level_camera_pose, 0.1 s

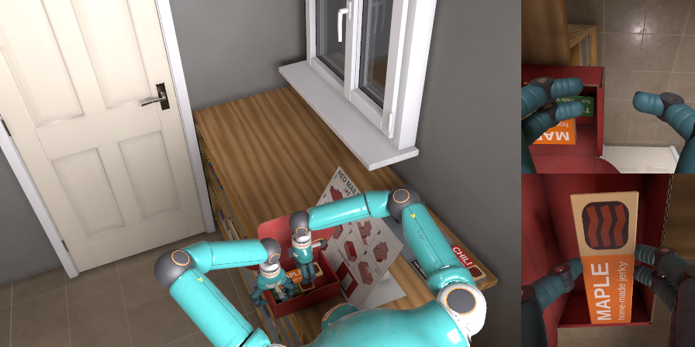R 34 1279 1022, 0 100 1, 35 1 -94, 47, tips 0 -32 145, 12 31 146, -12 31 146. L -62 1260 903, 0 100 1, -94 0 -34, 42, tips 0 30 129, 12 -29 131, -12 -29 131. Base. Camera 1389, -5 64 77, 100 8 0
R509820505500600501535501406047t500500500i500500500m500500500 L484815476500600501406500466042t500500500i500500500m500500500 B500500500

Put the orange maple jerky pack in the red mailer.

R507831508499600501534501406032t500511498i500491498m500491498 Lt500499500
